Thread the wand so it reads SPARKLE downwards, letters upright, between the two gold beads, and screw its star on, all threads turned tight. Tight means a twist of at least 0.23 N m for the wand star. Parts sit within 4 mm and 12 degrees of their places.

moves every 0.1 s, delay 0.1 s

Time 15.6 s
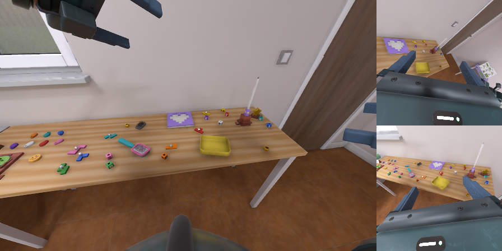C537 R578535297451535580583489555110e619587240 L476500331564534569576457451110e392538291 E497537

hold
B500499500
B501497500
B503494500
B505491499
B506488499
B507485499
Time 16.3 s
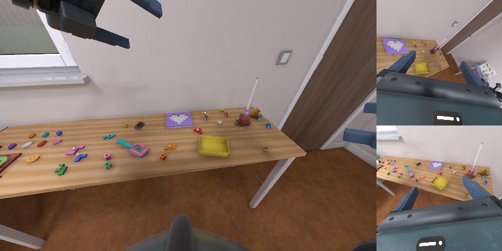C537 R578535297451535580583488555110e619587240 L476500331564534569576457451110e392538291 E497537

B508482499
B509480499
B510477499
B512475499
B513472499
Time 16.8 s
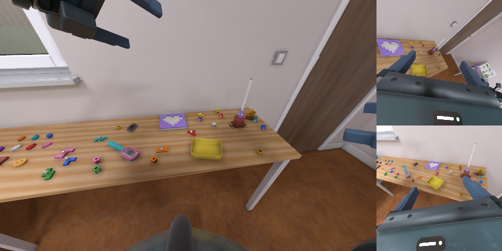C537 R578535297451535580583488555110e619587240 L476500331564534569576457451110e392538291 E497537

B514470498
B515468498
B516467498
B516465498
B516464498
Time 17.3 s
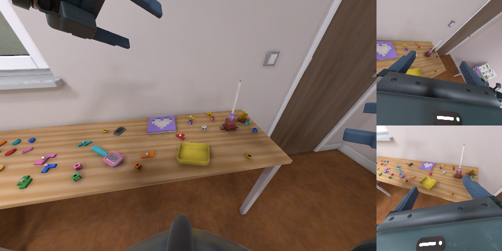C537 R578535297451535580583489555110e619587240 L476500331564534569576457451110e392538291 E497537

B517462498
B518461498
B519461498
B518461498
B518460498
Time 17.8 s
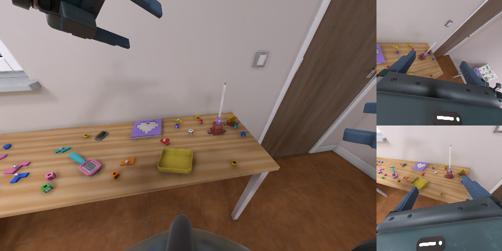C537 R578535297451535580583489555110e619587240 L476500331564534569576457451110e392538291 E497537

B518460498
B519460498
B518461498
B518462498
B517463498
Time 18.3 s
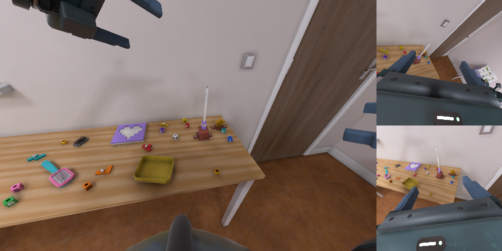C537 R578535297451535580583489555110e619587240 L476500331564534569576457451110e392538291 E497537

B517463498
B516465498
B516466498
B515468498
B514470498
